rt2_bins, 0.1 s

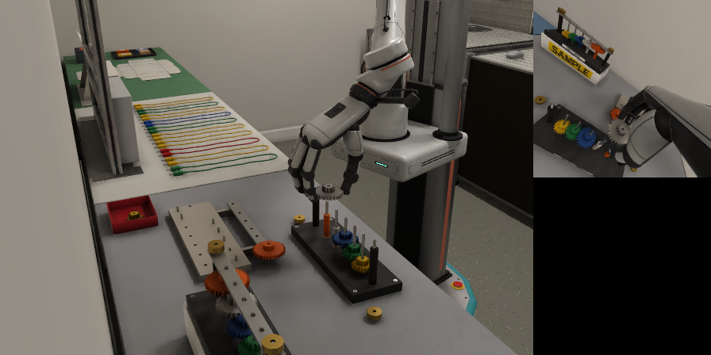R 614 321 957, 4 -1 -100, 95 -31 4, 57, tips 21 28 176, 30 107 178, 5 105 177, -18 101 173, -39 104 155. Base. Camera 1369 1073 1452, -56 -72 -40, -78 63 -3

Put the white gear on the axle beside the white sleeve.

0 126 131 122 128 128 128 177 128 128 128 128 128 128 128 128 128 128 128 128 128 128 128 128 128 128
